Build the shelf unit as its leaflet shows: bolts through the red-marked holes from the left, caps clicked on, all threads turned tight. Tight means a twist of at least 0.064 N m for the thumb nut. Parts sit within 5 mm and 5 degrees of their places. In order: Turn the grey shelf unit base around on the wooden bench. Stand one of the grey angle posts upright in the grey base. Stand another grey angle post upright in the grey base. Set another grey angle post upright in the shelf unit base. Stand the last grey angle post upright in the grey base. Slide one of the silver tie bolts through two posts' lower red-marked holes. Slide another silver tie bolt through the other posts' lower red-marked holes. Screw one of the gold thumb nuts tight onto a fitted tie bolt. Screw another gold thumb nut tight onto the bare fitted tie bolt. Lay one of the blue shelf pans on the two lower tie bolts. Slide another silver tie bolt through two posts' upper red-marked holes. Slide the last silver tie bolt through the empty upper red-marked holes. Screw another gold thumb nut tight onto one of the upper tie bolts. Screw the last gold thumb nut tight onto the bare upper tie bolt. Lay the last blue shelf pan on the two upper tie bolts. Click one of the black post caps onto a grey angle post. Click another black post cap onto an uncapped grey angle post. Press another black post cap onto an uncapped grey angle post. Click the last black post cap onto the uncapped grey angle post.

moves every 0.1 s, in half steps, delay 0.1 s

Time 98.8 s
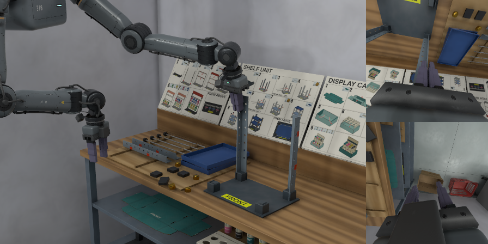C517 R424657662503600498451500413048e362585599 L551618683519597517435499576007e458554708

hold
hold
hold
L500512500
L500524500
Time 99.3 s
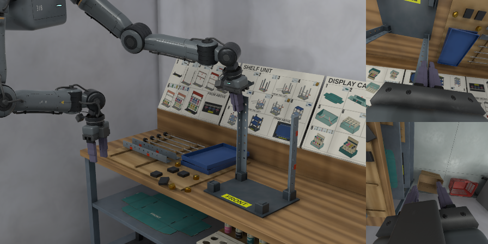C517 R424657662503600498451500413048e362585599 L551619683518597517435499576007e458554707

L500528500
L500524500
L500514500
hold
L500500500
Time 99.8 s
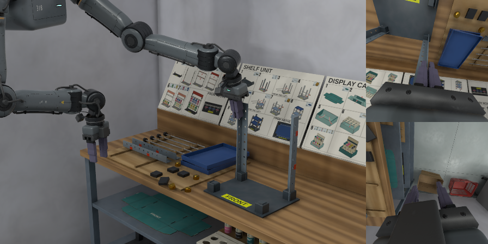C517 R424657662503600498451500413048e362585599 L551624683518597517435499576007e458553706

hold
L500500500500500500515
hold
hold
hold
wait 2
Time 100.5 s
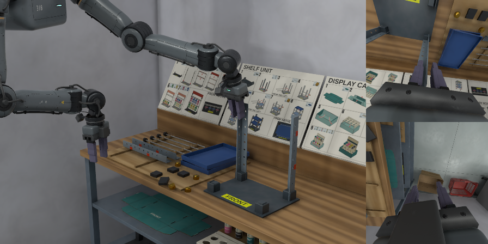C517 R424657662503600498451500413048e362585599 L551624683518597517435499576022e458552706

L500498500
L500486500
L500470500
L500448500
L500434500
L499442502
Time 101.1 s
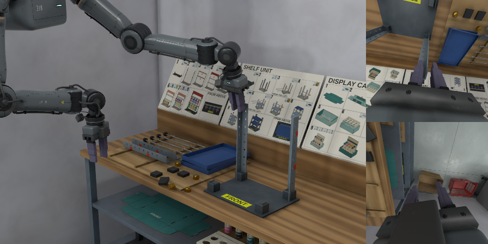C517 R424657662503600498451500413048e362585599 L551615683519597516435500576022e458554708

L499460502
L500480500
hold
hold
hold
L500496500498510499500
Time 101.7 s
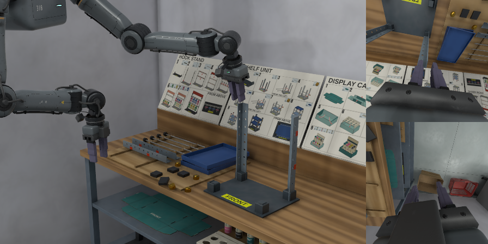C517 R424657662503600498451500413048e362585599 L551608683518597517435499576022e458554709

L499494502498520499500
L493496505501536498500
L485496508500550496500
L476502515499556493500
L472508519502558492500
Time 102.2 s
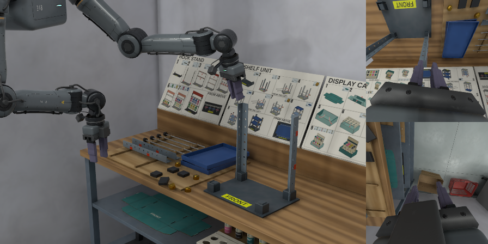C517 R424657662503600498451500413048e362585599 L549606684525596509463501593022e450563715

L469512520504560488500
L466514521505560487510
L463518523507560486500
L460520524508558484500
L457522525509558482500e442530542
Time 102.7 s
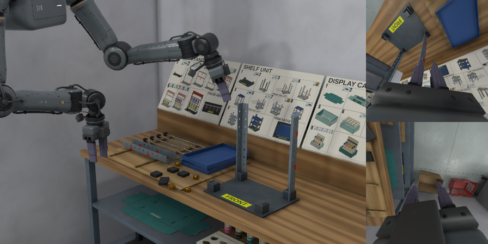C517 R424657662503600499451500413048e362585599 L539610690538592496520497598022e433575723

L457522525510558481500e444524550
L458522528513556480500e445520557
L455526526516556479500
L452526527516554479500
L451526528517554477500
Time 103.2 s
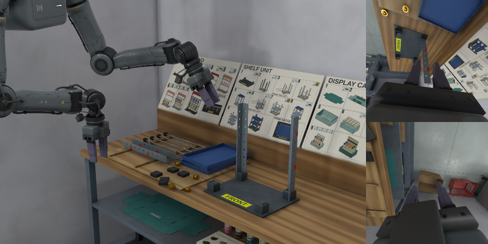C517 R424657662503600498451500413048e362585599 L528616697549586484562479576032e421579736

L451528528518554475500
L451530528518552475500
L451530528518552474500
L448528529521552473500e446468578
L446528530522550471500
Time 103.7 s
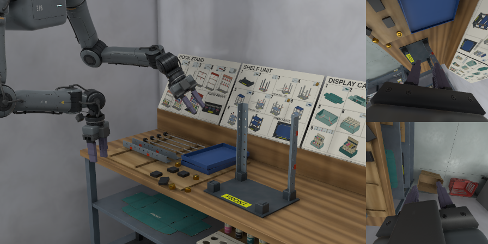C517 R424657662503600499451500413048e362585599 L513625705557577470582449525032e404573766

L446532530522548471500
L447532531523548469500
L447530531524546467500
L444532529525546466500
L443534531525546466500
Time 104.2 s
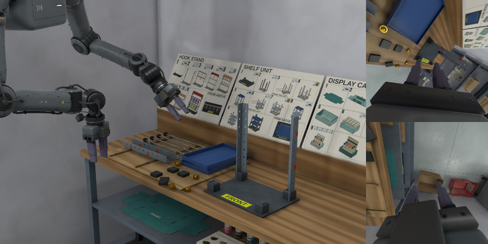C517 R424657662503600499451500413048e362585599 L499632713561568460567428480032e394564779

L445534532525544466500
L445532532526542464500
L441534530528542465500
L441534530529542463500
L443534531528540460500
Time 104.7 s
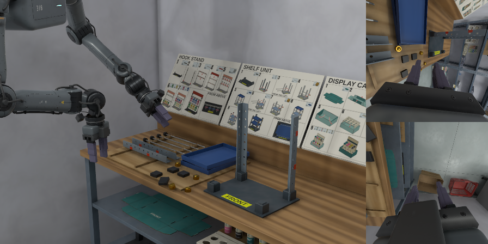C517 R424657662503600499451500413048e362585599 L482642722563558448519424438032e388553789

L441536530528540460500
L444536529526538459500
L444534529526536459500
L442534528528536460500
L444536529527536458500
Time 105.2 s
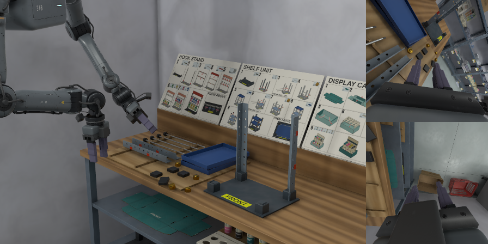C517 R424657662503600498451500413048e362585599 L466652731562548438466446423032e386551790

L448534527526534455500
L449534523526532455500
L457532522525530457500
L463526519521528459500
L477520510514520469500
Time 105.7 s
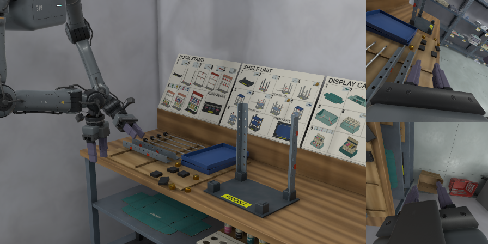C517 R424657662503600498451500413048e362585599 L453660737560540431430483430032e386556787

L486514504506510480500
L495506502500504491500
hold
hold
hold
